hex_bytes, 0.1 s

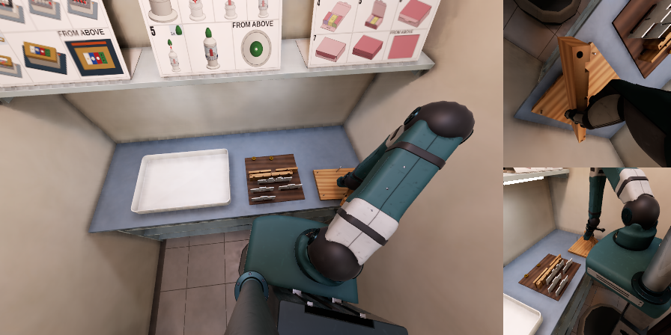R 521 819 361, 84 48 26, -54 76 35, 0, tips 42 34 123, 17 27 104, 5 54 108. Base. Camera 964, 0 88 48, 100 0 0

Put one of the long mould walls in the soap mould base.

80C7F97FE7D98277E2FFF800800800800800800800800800800800800
